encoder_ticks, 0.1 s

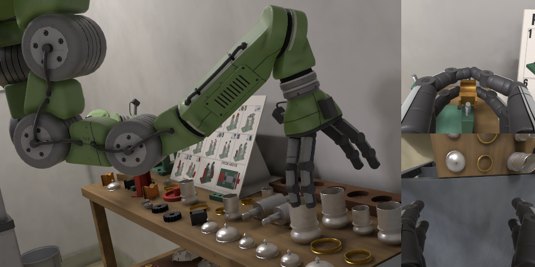R joints 45 -23 90 59 119 149 74, 380 -498 184, 14 -15 -98, 99 1 14, 126, tips 18 -74 147, 18 74 147, -18 74 147, -18 -74 147. L joints 53 2 55 39 84 -66 36, 611 577 174, 96 1 -27, 1 -100 0, 0, tips 19 8 140, 18 -2 138, -18 -17 146, -18 17 145. Torso joints 707. Base. Camera -186 -1103 430, 48 86 -16, 85 -50 -17
2563,1781,3069,2717,3402,3742,2887,126,18,-74,147,18,74,147,-18,74,147,-18,-74,147,2647,2070,2679,2491,3009,1303,2463,0,19,8,140,18,-2,138,-18,-17,146,-18,17,145,707,0,0,2048

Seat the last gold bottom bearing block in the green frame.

2563,1781,3069,2717,3403,3742,2887,126,18,-74,147,18,74,147,-18,74,147,-18,-74,147,2646,2072,2685,2487,3000,1295,2475,0,19,9,140,18,-2,139,-18,5,136,-18,-5,136,707,0,0,2048
